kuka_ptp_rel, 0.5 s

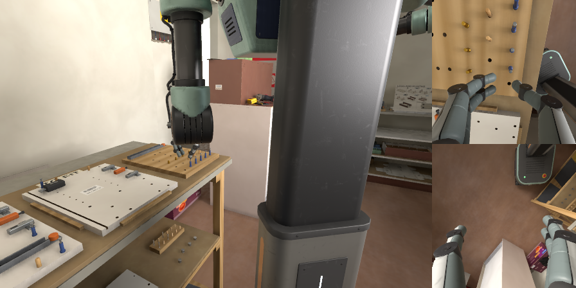R joints -16 87 130 78 -80 -50, 351 -382 279, 0 0 -100, 0 100 0, 126, tips 0 -75 146, 12 74 147, -12 74 147. L joints -10 -1 113 -2 -97 52, 386 238 90, 11 2 -99, -60 -79 -9, 26, tips 0 22 146, 12 -21 147, -12 -21 147. Torso joints 900. Base. Camera -498 266 393, 94 -16 -29, -17 -99 0

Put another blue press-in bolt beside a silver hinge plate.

R: PTP_REL {A1 -0.92, A2 1.82, A3 -0.10, A4 0.80, A5 1.86, A6 0.25}
L: PTP_REL {A1 0.32, A2 -3.83, A3 -1.05, A4 -3.85, A5 0.73, A6 -1.42}
